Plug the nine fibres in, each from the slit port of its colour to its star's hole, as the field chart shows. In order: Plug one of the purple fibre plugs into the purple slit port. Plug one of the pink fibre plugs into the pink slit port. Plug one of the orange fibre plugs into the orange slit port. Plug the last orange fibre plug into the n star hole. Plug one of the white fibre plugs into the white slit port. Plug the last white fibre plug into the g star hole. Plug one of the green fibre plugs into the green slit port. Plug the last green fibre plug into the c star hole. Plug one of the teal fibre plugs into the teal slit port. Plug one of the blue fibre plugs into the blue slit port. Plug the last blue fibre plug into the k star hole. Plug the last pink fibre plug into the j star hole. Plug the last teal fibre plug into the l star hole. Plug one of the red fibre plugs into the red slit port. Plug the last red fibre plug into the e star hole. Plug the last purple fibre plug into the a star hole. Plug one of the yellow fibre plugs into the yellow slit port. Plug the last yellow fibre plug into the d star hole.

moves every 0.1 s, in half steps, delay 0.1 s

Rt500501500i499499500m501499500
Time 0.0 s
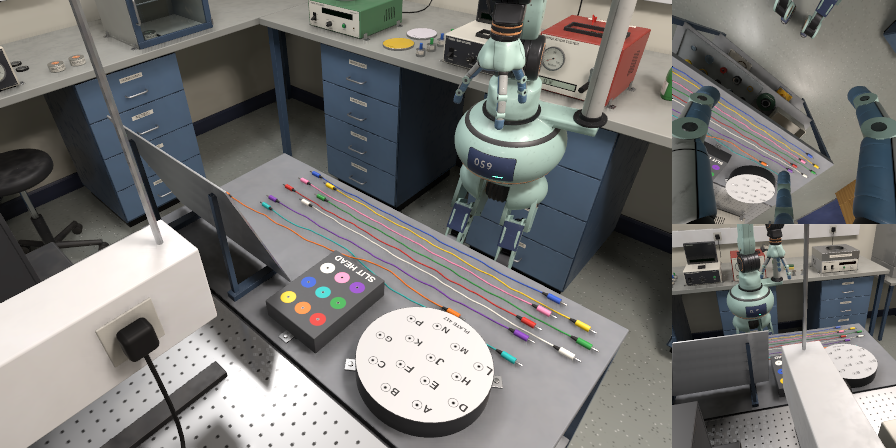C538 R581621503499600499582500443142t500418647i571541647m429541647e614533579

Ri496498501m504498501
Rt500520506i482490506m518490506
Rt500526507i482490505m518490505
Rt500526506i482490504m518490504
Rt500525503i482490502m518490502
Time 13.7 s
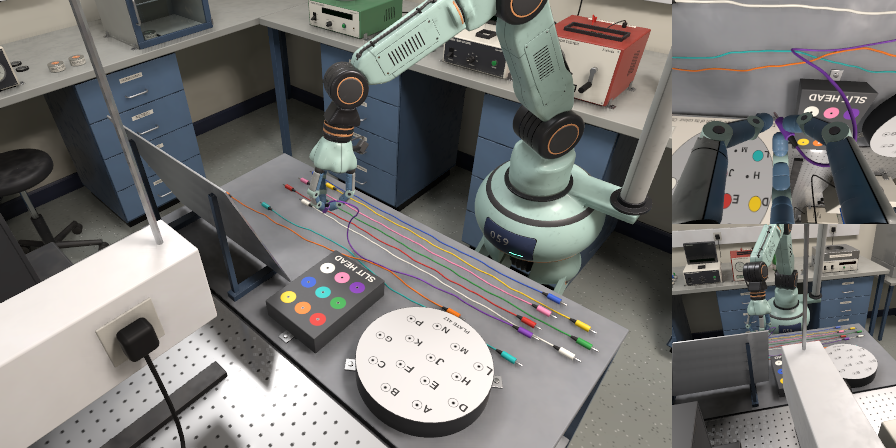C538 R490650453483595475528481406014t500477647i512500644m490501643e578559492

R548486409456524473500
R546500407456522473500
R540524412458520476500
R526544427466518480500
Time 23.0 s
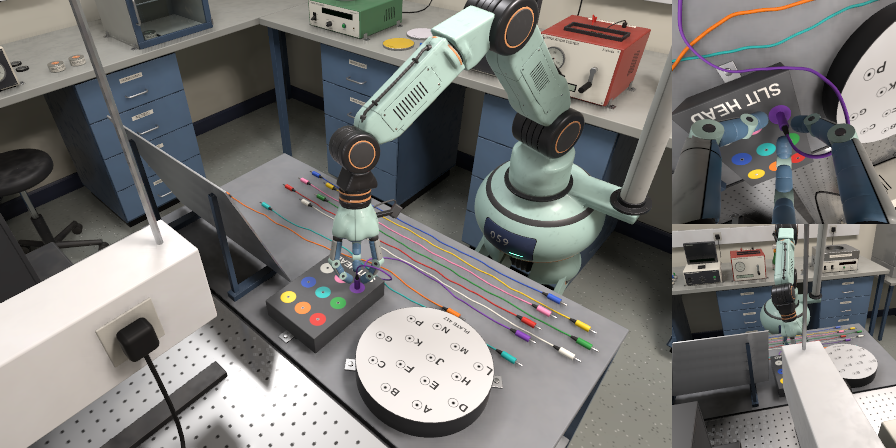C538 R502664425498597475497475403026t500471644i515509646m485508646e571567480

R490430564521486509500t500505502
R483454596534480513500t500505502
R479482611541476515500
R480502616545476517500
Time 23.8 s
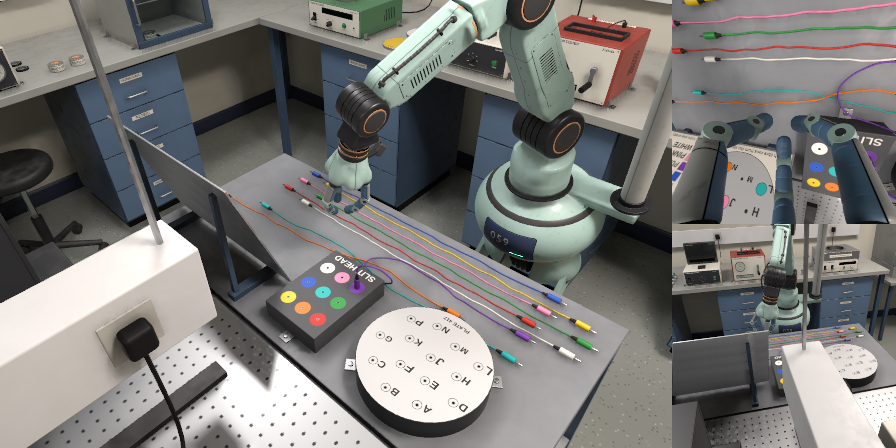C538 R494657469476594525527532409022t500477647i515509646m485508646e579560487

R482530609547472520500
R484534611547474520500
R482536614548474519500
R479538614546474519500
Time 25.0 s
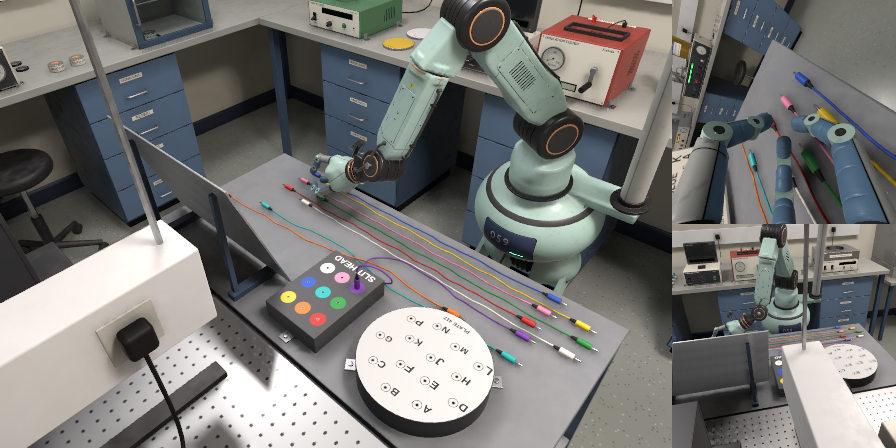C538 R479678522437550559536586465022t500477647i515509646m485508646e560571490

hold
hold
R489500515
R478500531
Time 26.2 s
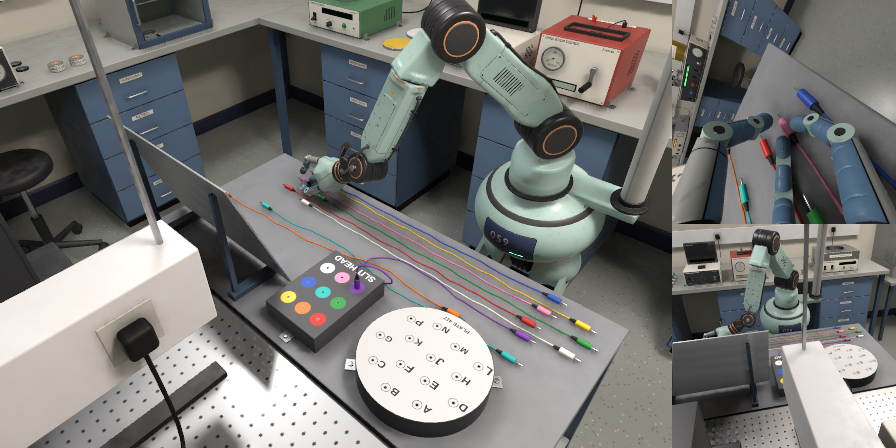C538 R472684532437550560536587465021t500477647i515507646m485507646e552577494

R500504500i501503502m499503502
Ri501504502m499505502
Ri502505502m499506502
Ri502507502m499508502
R500506503i502508502m499509502
R500508503
hold
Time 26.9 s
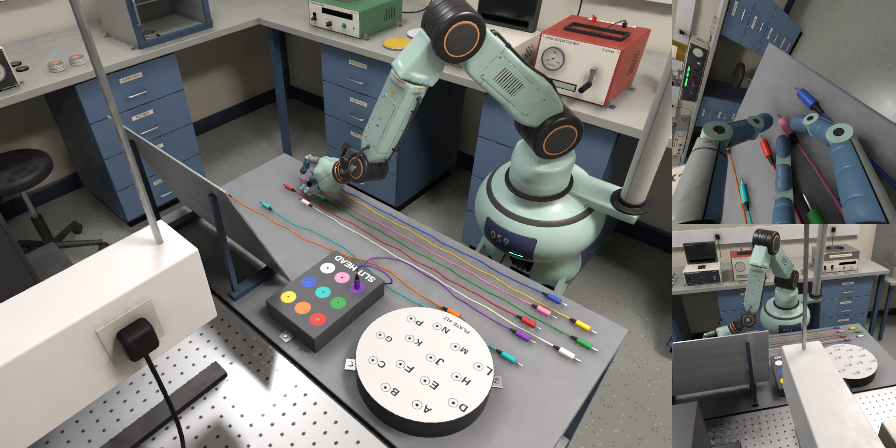C538 R472684532437550560536587465021t500477647i515508647m485508647e552577494

hold
Ri485492491m515492491
hold
R498508501i487493492m513493492
Ri490498495m511498495
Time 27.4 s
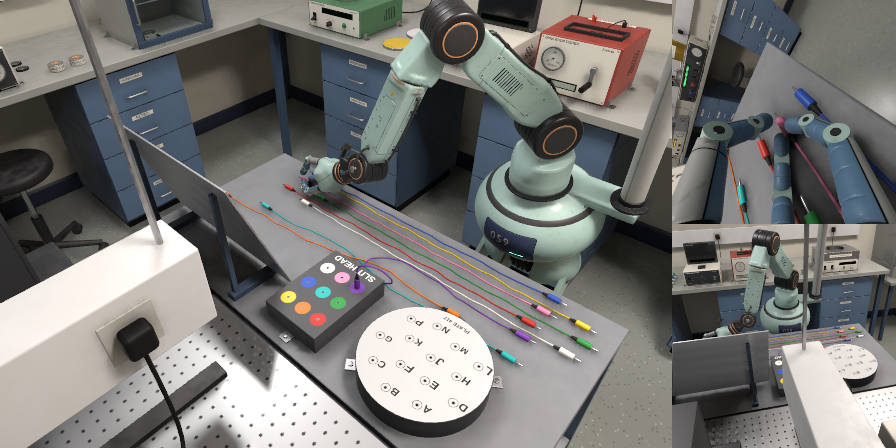C538 R472685532437550560536586465014t500477647i511502644m489502644e552577494

Ri490500496m510500496
Ri490501497
Rm510501496
hold
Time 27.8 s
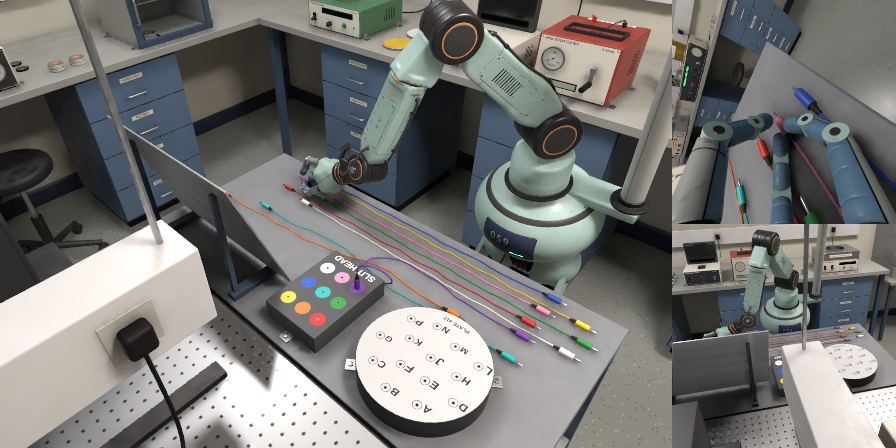C538 R472685532437550560536586465014t500477647i511502644m489502644e552577494

hold
Ri483495490m517495490
Rm517496490
Ri484496490
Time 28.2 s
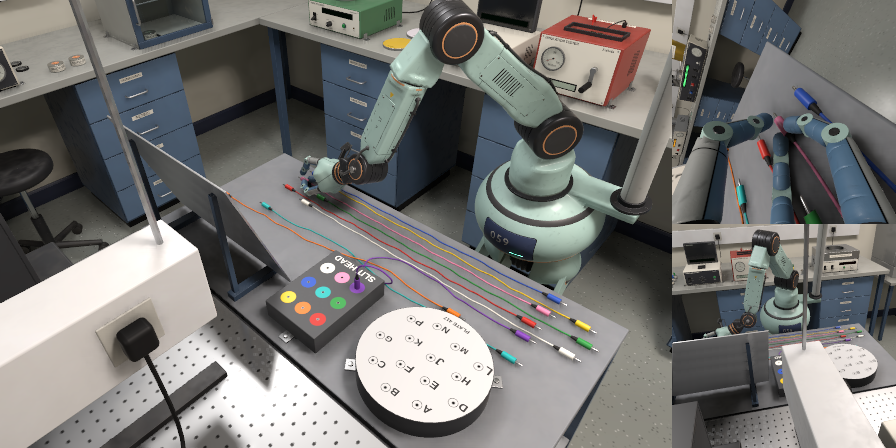C538 R472685532437550560536586465013t500477647i510501644m489501644e552577494

Ri485498492
Rm516498491
hold
hold
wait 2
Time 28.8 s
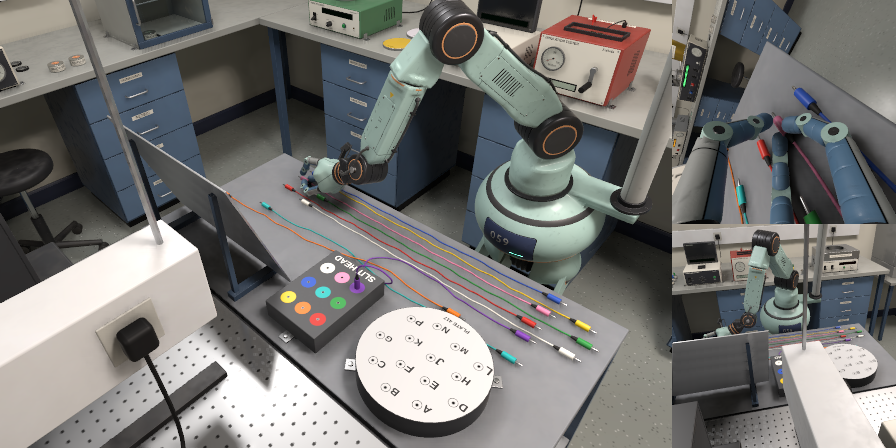C538 R472685532437550560536586465013t500477647i510500643m489501643e552577494

R505484496
R510464490
R516444481492504496500
R519432469480508490500
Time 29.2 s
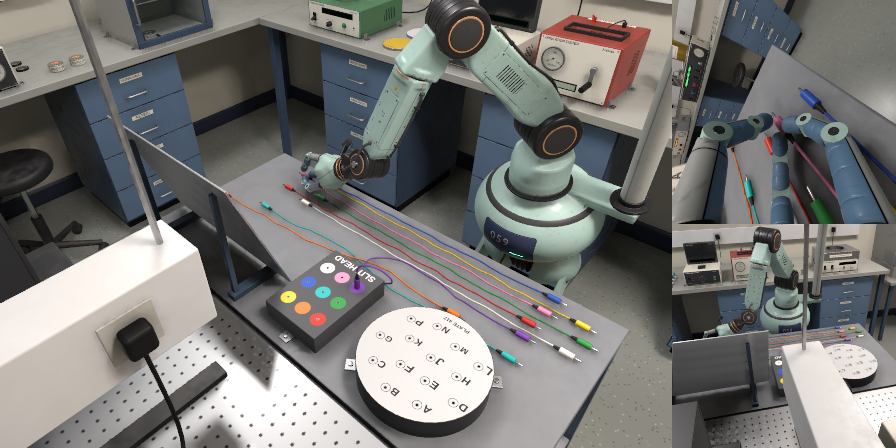C538 R474678530439552559537585463013t500477647i510500643m489501643e557572494

R523428444469512485500
R523432419462514481500
R521444403455516478500
R519456393451516476500
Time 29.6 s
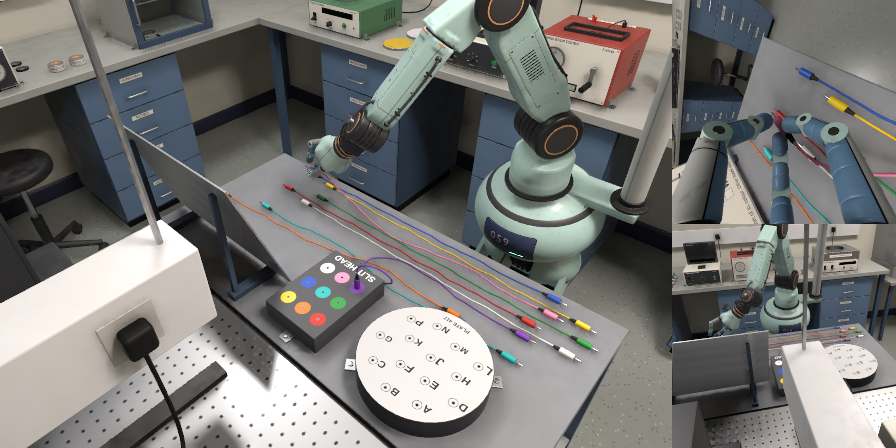C538 R479665515452573548541567439013t500477647i510500643m489501643e573561494

R516464389447518474500
R517472397448518473500
R518474396448516473500
R517474397448516476500
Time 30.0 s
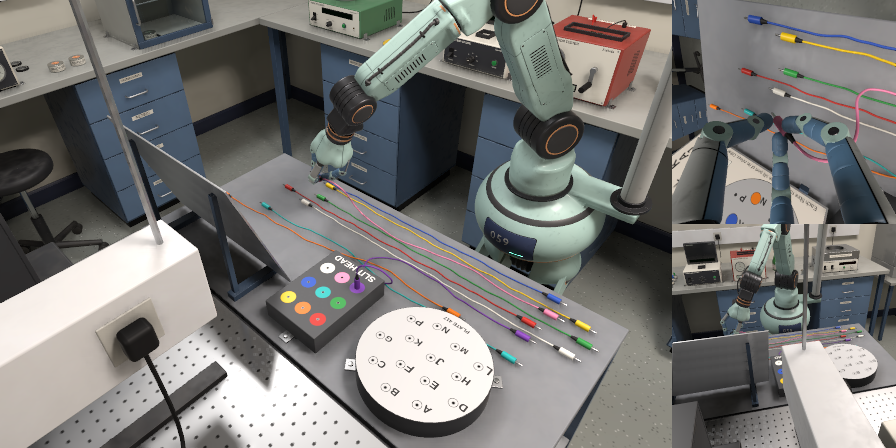C538 R484659491472593522541532415013t500477647i510500643m489501643e576559494

R517474397447518474500
R517474397447518474500
R518474396447518474500
R520474394447518474500
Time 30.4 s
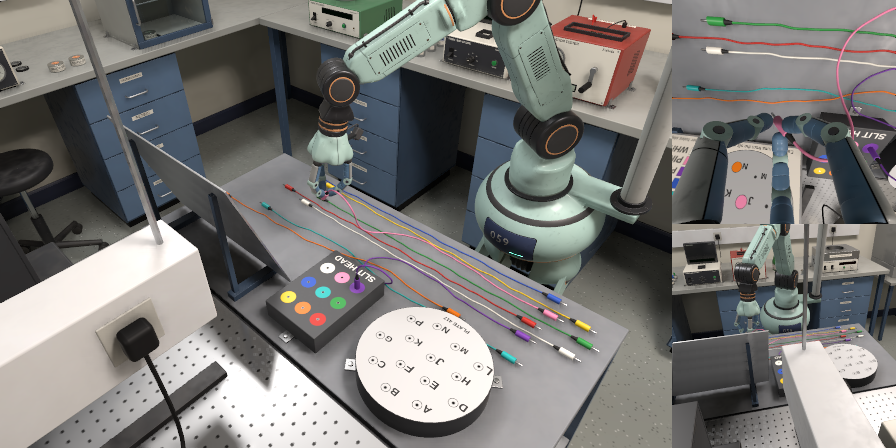C538 R488653468489599488530491405013t500477647i510500643m489501643e574560494

R521482393450516475500
R522490388448516473500
R518512391451516476500
R516536402455516478500
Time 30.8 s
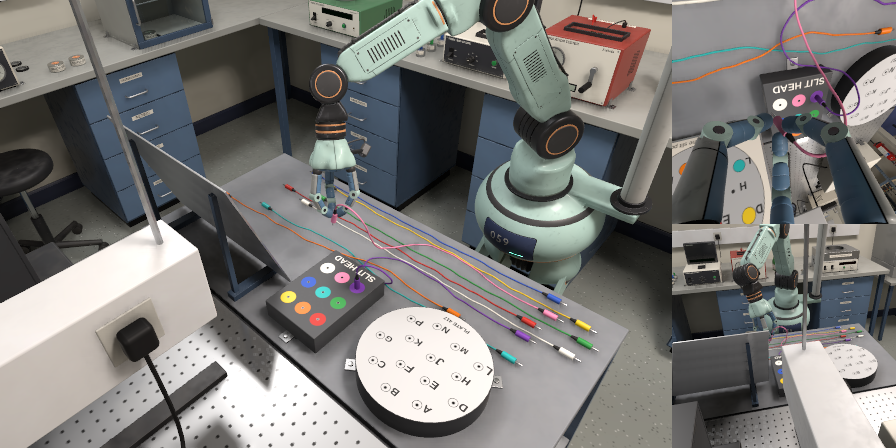C538 R493651444502589454515454412013t500477647i510500643m489501643e570563492

R511552433469510485500
R505556459481506491500
R504550475
R501538484
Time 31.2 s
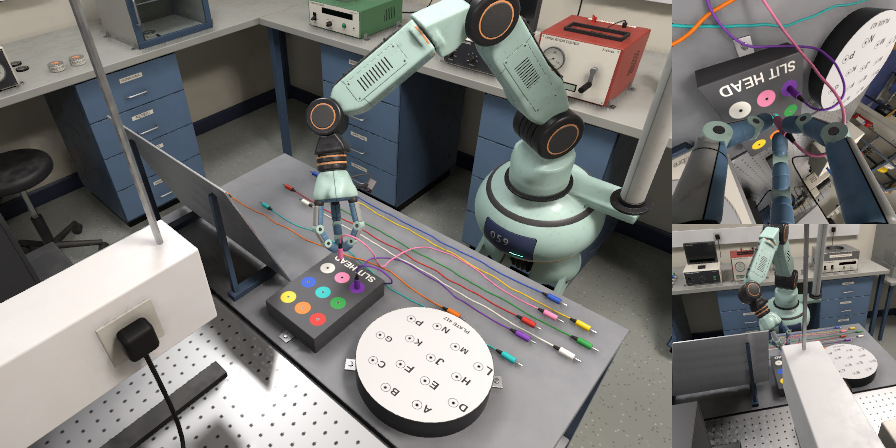C538 R495661432506580441506441420013t500477647i510500643m489501643e564568489

R501524492
hold
hold
hold
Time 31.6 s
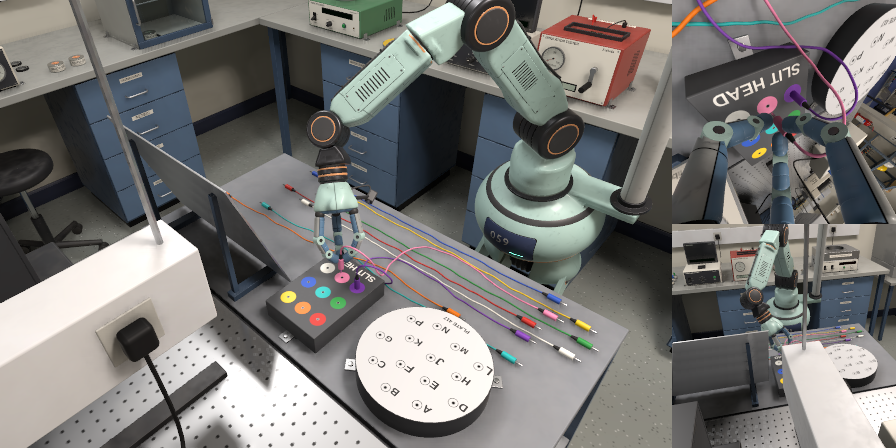C538 R495664431506580441506440420013t500477647i510500643m489501643e562569488

R504508502499500498500
R505514504
R502514503
R500508500
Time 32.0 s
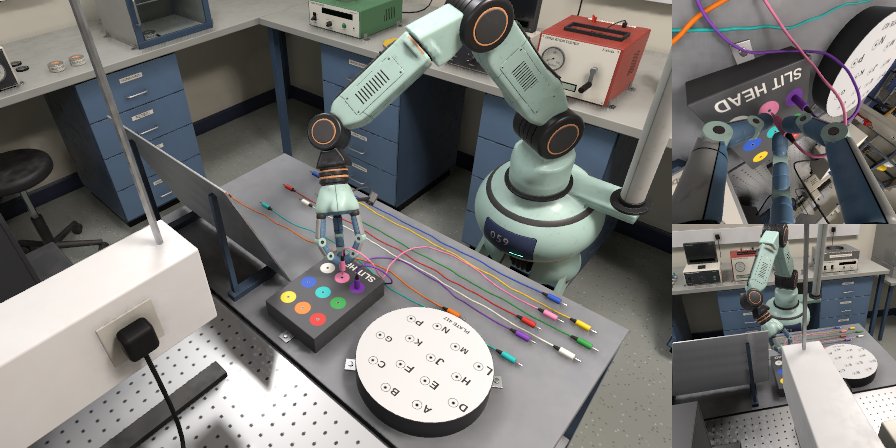C538 R495667432507580440506440420013t500477647i510500643m489501643e562570488

R498506497
R496506495
R496506495
R498504497
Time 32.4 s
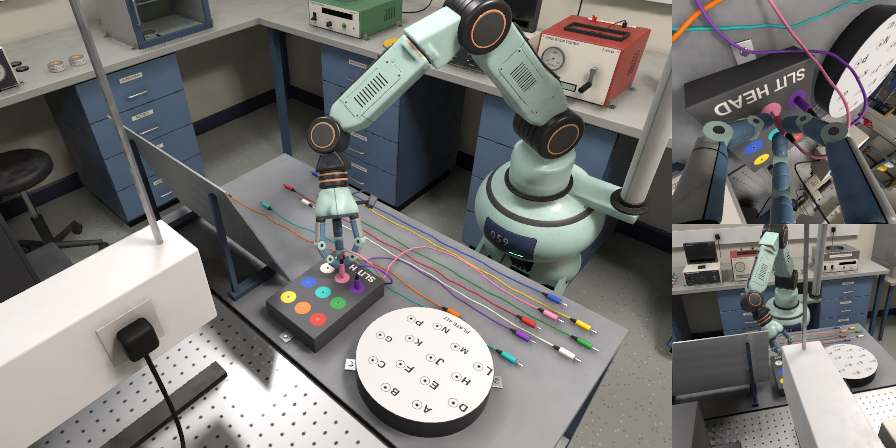C538 R495668431507580440506440420013t500477647i510500643m489501643e561571488

R500506500
R501510502
R502512503
R502512503
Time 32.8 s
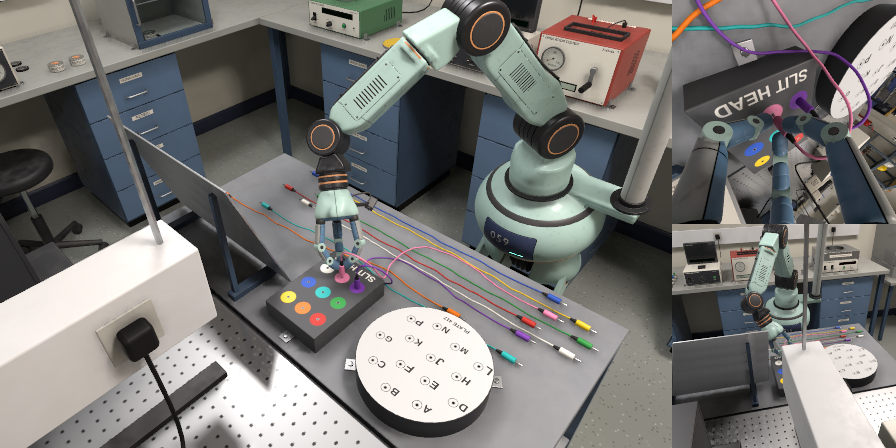C538 R495669431506580440506440421013t500477647i510500643m489501643e560571488

R501510502
hold
hold
Ri507504499m493504499
hold
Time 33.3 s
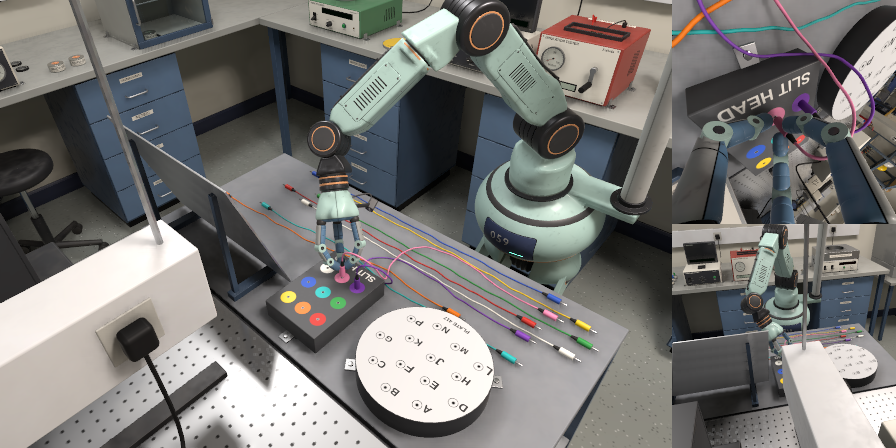C538 R495670432506580440506440421014t500477647i511501643m489502643e560571488

Ri507504499m493504499
Ri507505499m493505499
Ri507507503m493506503
Ri504506504m497505504
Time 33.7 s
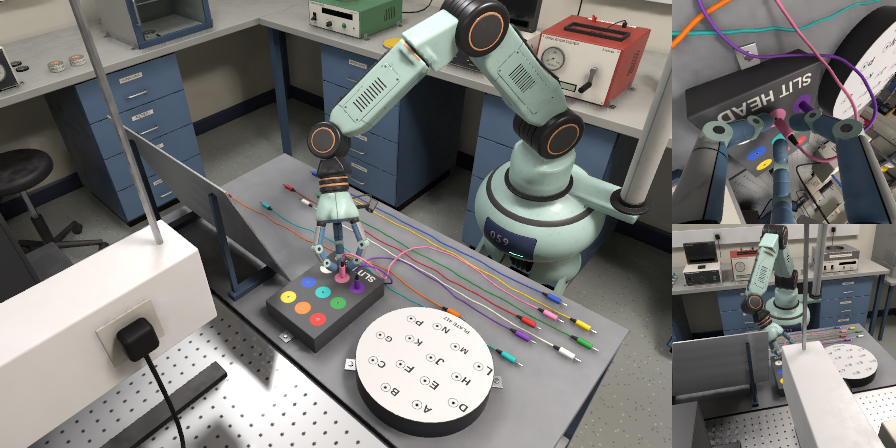C538 R495670432506580440506440420027t500477647i520507642m480508642e560572488

Ri500504504m500503504
Rm502502502
hold
Ri499500501m501500501
Rm500500501
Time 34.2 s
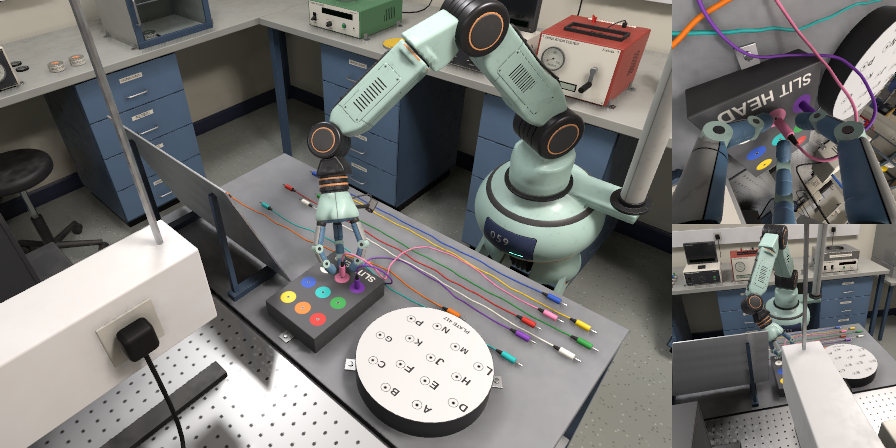C538 R495670432506580440506440420030t500477647i520511647m480511647e560572488

hold
R499500498503500500500
R501500494521500502500
R502498489541500505500m501500500
R501496487550500508500
R499496488547498508500
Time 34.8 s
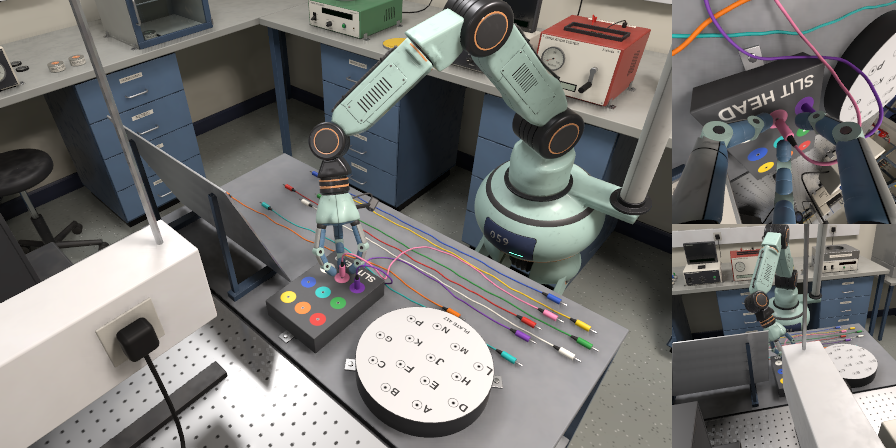C538 R495671431504590457507457410030t500477647i520511647m480512647e563571483

R498498494531500505500
hold
hold
hold
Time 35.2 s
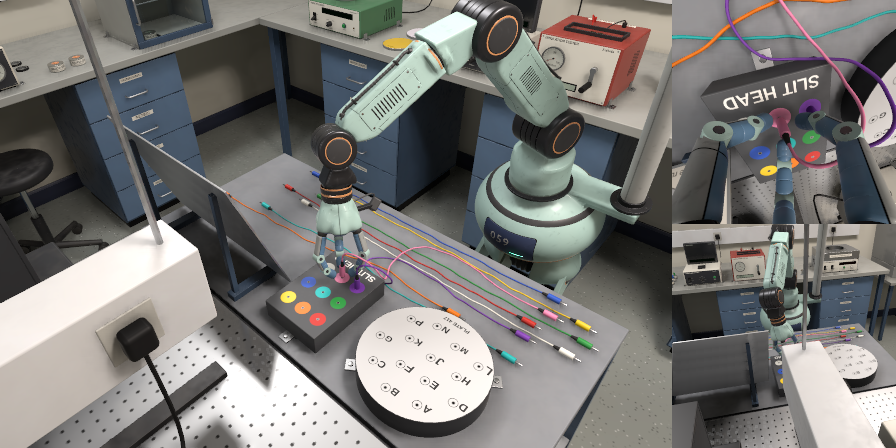C538 R495670430502597474508474404029t500477647i520511647m481512647e564572480

Rt500505500i495498500m504497500
hold
R500498500t500505500i495497500m505497500
Rt500505500i495497500m505497500
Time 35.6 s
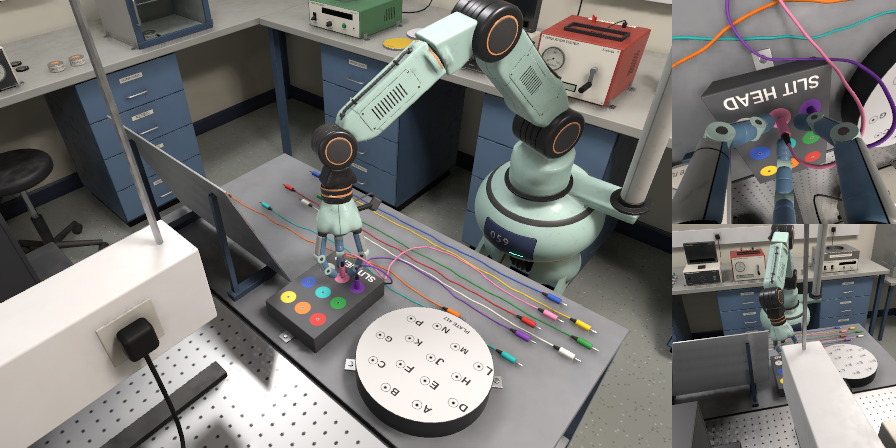C538 R495670430502597474508474404021t500481647i516510647m484509647e564572480

Rt500505500i495497500m505497500
Rt500505500i495497500m505497500
Rt500505500i495497500m505497500
Rt500501500i499499500m505497500
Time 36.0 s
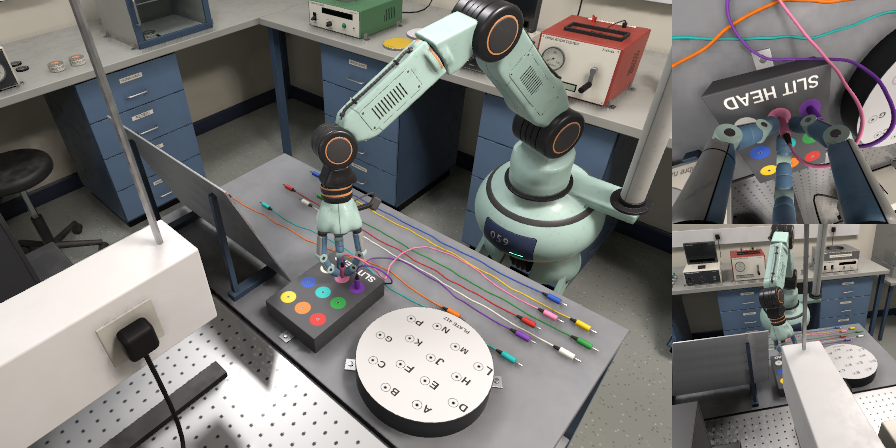C538 R495670430502597474508474404011t500487647i511507647m489506647e564572480

Rt500506497i492495496m507496496
Rt500516491i480488486m519489486
Rt500521488i474485481m524486481
Rt500519488
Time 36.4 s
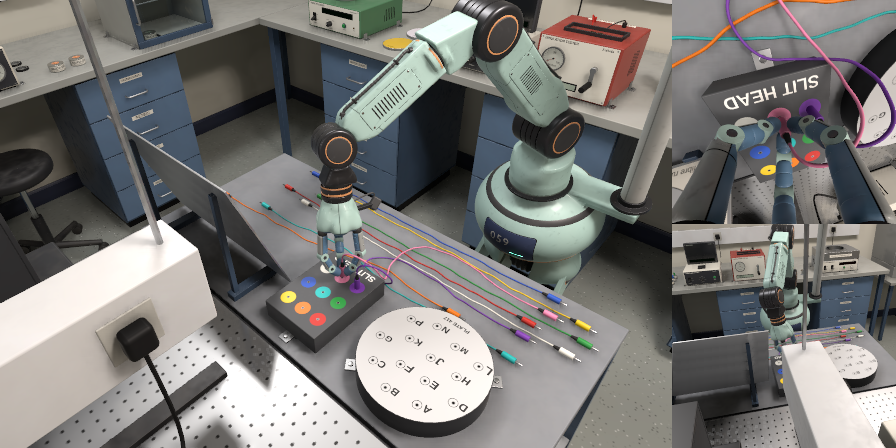C538 R495670430502597474508474404007t500488647i510506647m491505646e564572480

Ri476486482m522487483
Rt500519489
hold
hold
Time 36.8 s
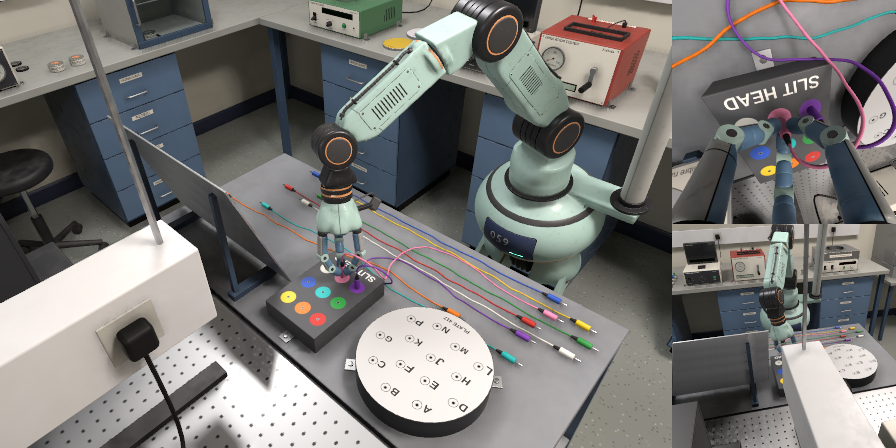C538 R495670430502597474508474404006t500488646i510506647m491505646e564572480

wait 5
R500506500
R500512500
R502516499t500520489i475485481m524486482
R500520497t500522486i472483477m526485478
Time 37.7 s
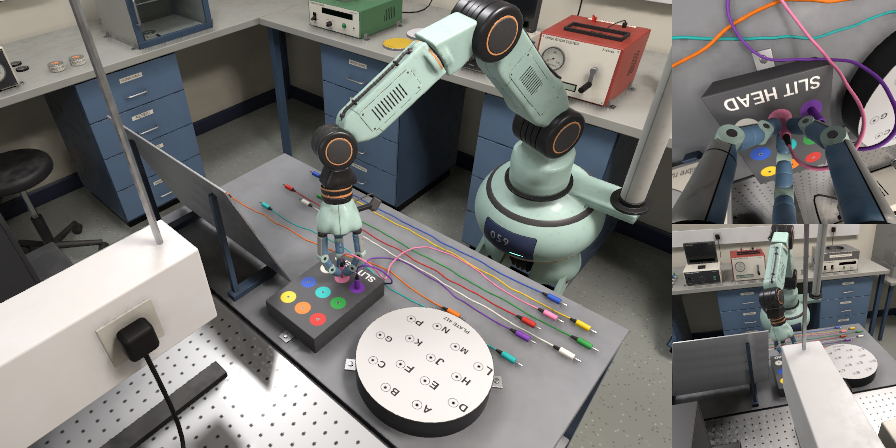C538 R495671430501596474508474404006t500489646i509506646m491505646e564572480

R502522499t500524484i470482474m529483475
R502524499t500525483i469481472m530482473
Rt500525484
Rt500524485
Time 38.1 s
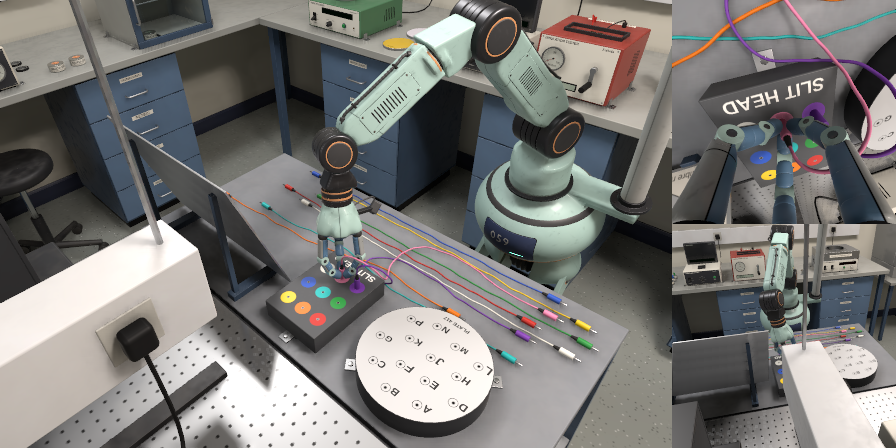C538 R495673430501596474508474404005t500490645i509506646m492506646e563572480

R500510497
R500506497
R502506499
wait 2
Rt500492499i502501498m498501498
Rt500491497i507504499m493504499
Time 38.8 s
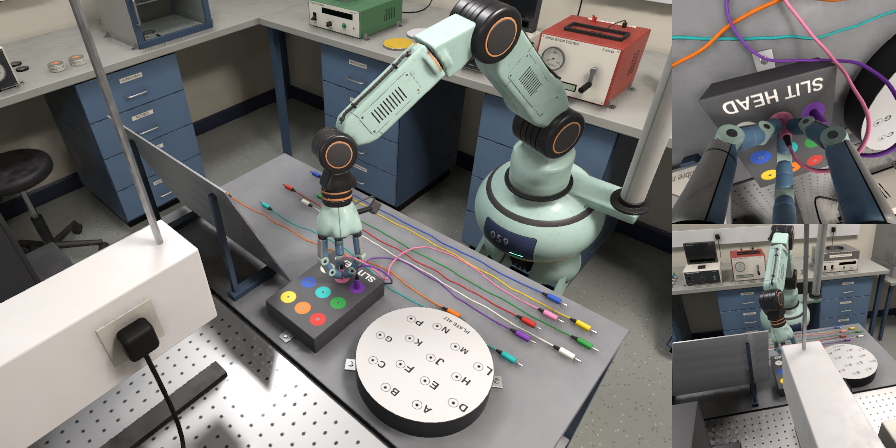C538 R495672430501597474508474404005t500489645i509506646m491506646e563572480

Rt500491497
Rt500489499i509505500m493505499
Rt500495502i503502501m496503501
Rt500498504i500500502m499500502
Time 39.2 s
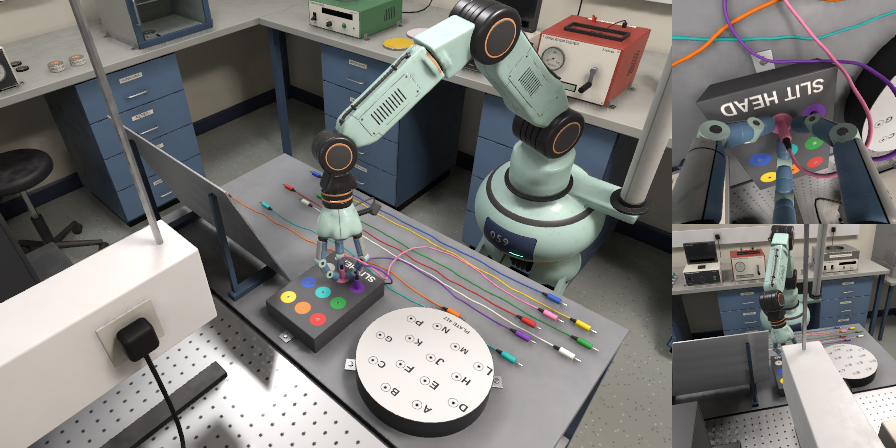C538 R495673430502597474508474404024t500478643i517510645m484510644e563573480

Rt500502505i497498501m501499502
Rt500505504i497498501
Rt500505504
Rt500501503m501499500
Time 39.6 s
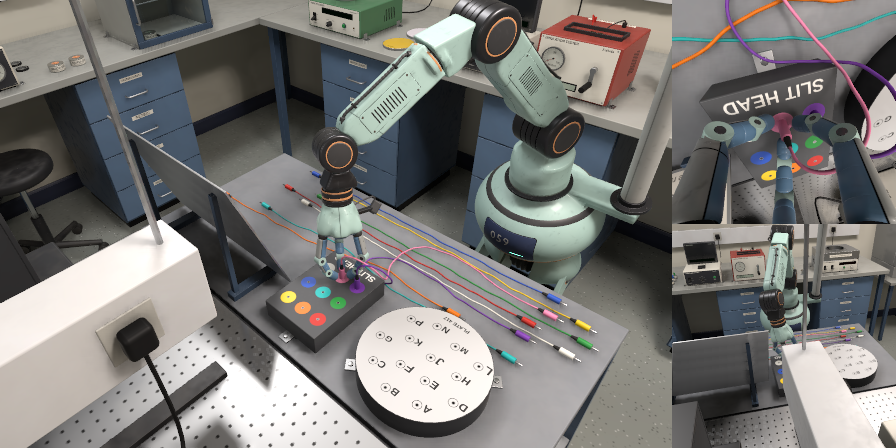C538 R495672430501597474508474404020t500482647i515509646m484509646e563572480

Rt500495502
Rt500488500
R500502497t500491498
R500482500t500491497
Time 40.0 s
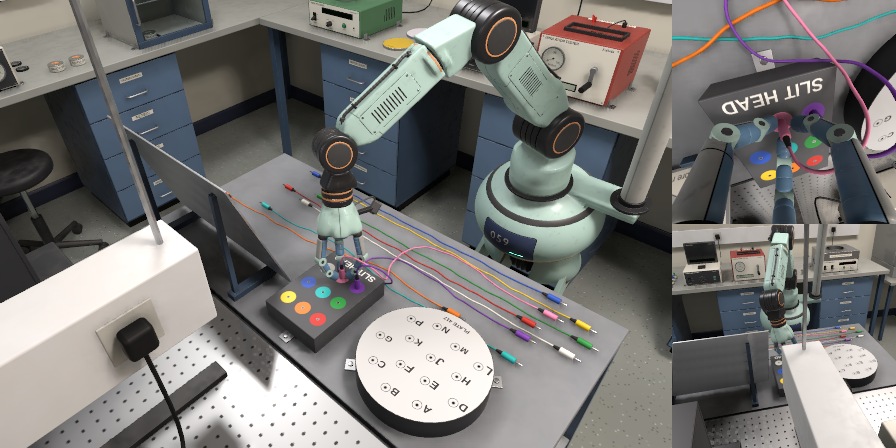C538 R495672430502597474508474404020t500480646i514509647m485509646e563572480

R497456507t500491497
R494426519504496502500t500498499
R487412537512492506500t500502502
R475430568523488511500
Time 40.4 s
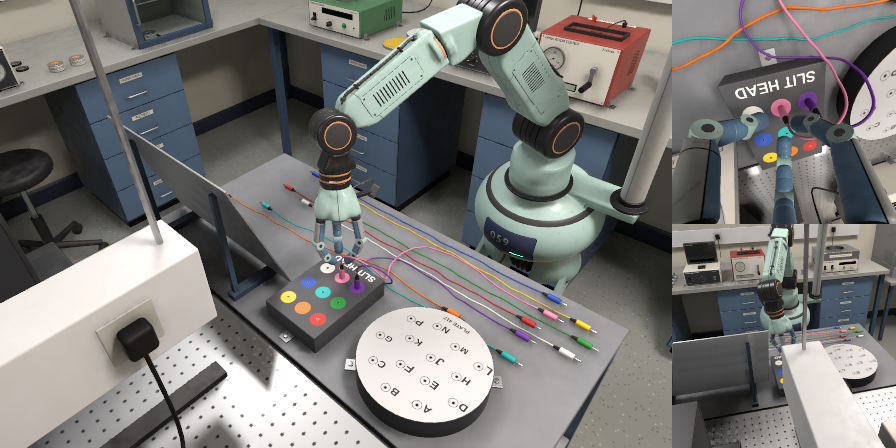C538 R494659434500597478511478403024t500474645i514509647m485509646e567568483

R461456597532482517500t500503502i501500500
R456484610537478517500
R453502613541478520500
R446514613544476523500
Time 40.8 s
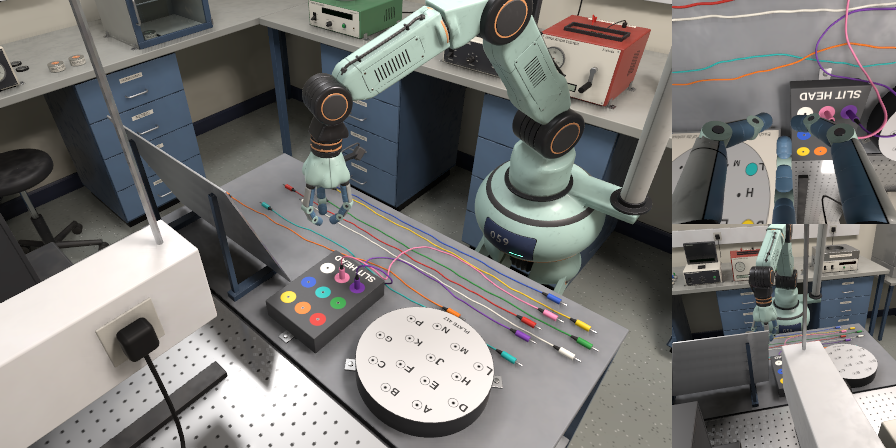C538 R484653457489599502526505404023t500477647i515509647m485509646e568566486

R440520608545476524500
R428524602546476523500
R421528589546474523500
R413532580545474524500
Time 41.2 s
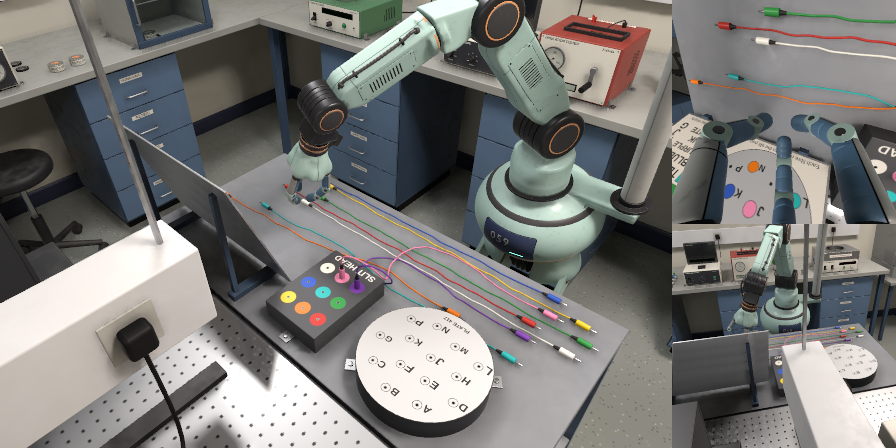C538 R469657480470591530539540417023t500477647i515509647m485509646e564569487

R405536576546474526500
R403538570545476524500
R400542570544476523500
R402546566539476523500
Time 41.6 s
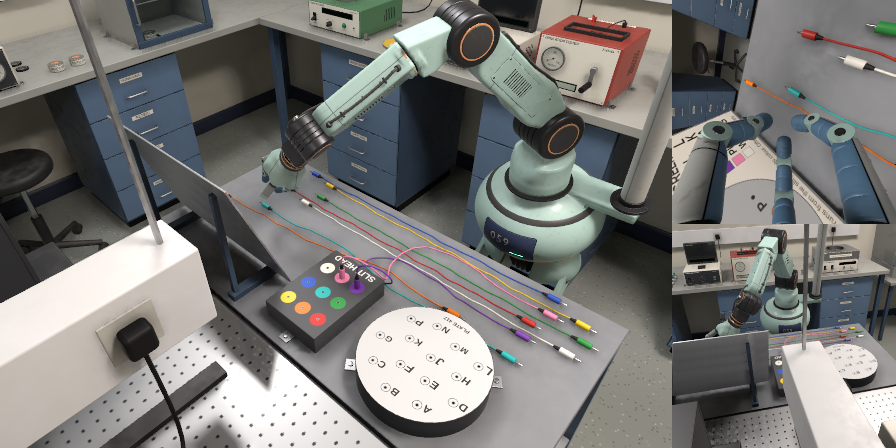C538 R448664497450571549543570442023t500477647i515509647m485509646e553579486

R408548561535478521500
R426548551530482518500
R445546540522486514500
R461542528513490508500
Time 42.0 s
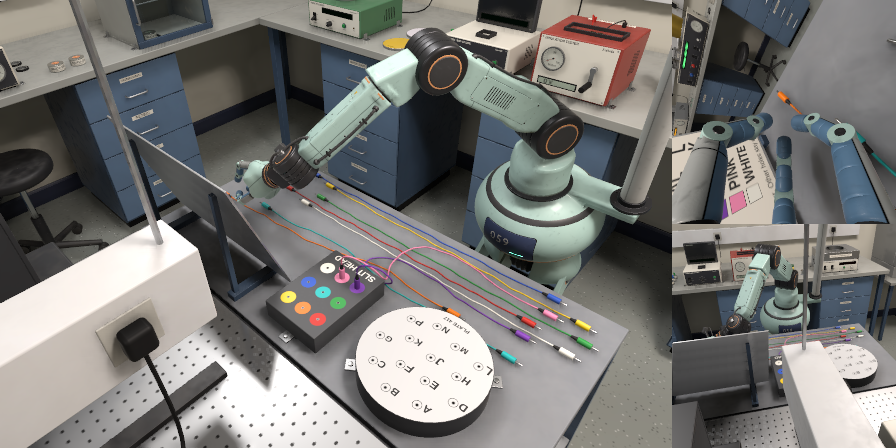C538 R431673508436553555539585465023t500477647i515509647m485509646e542592488

R474536519
R487522509502498503500
R496510505
hold
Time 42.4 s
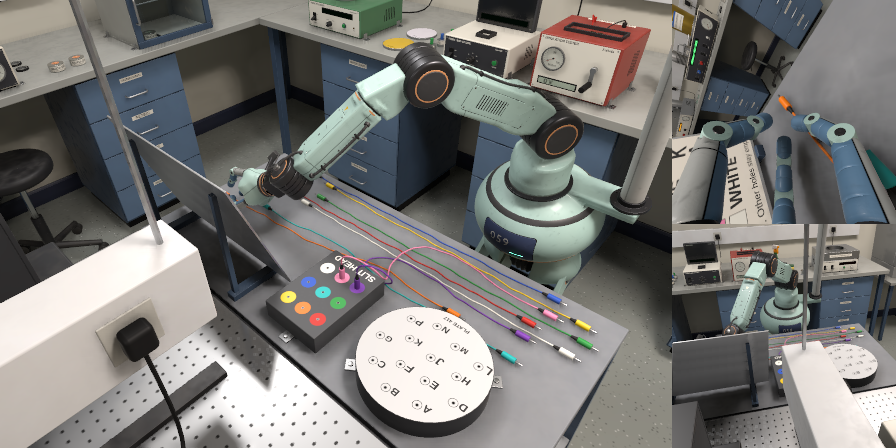C538 R427678511433550555538587468023t500477647i515509647m485509646e539597489

hold
R488500514
R474502529
R465506537
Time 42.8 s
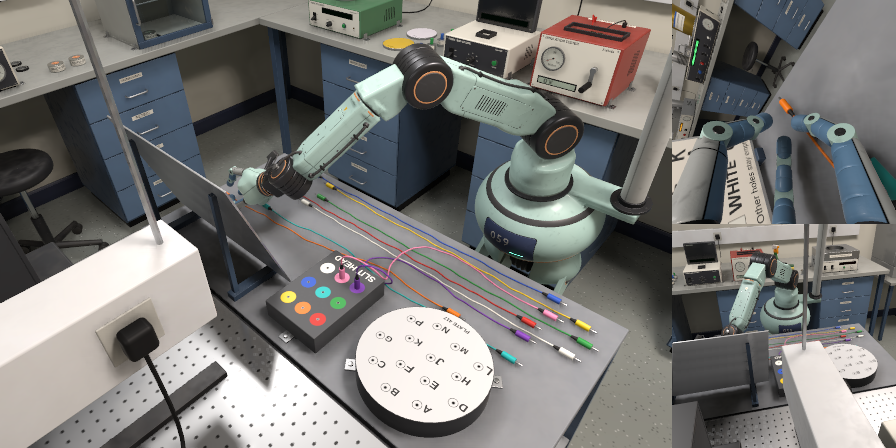C538 R425678514434550556538587468023t500477647i515509647m485509646e537599490

R467510536500498500500
R474518529
R484524519
R491524509
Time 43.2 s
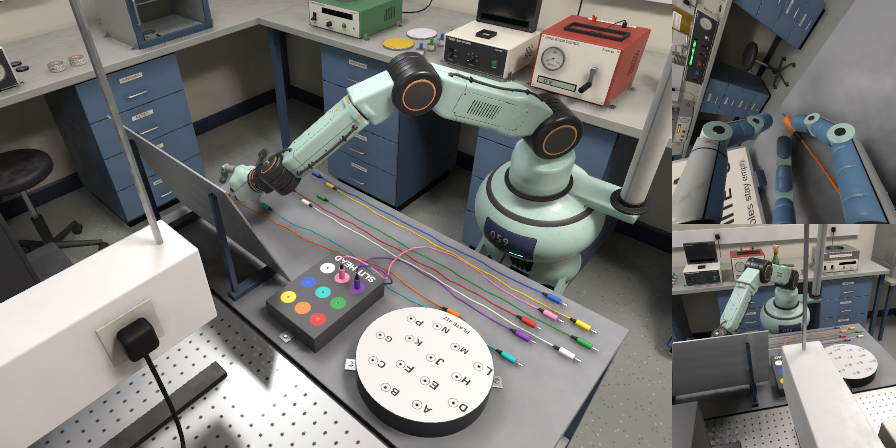C538 R419682520433550555539587468023t500477647i515509647m485509646e534604494

R495520504
R498510501
Ri499502500m499503501
Ri499504501m499505502
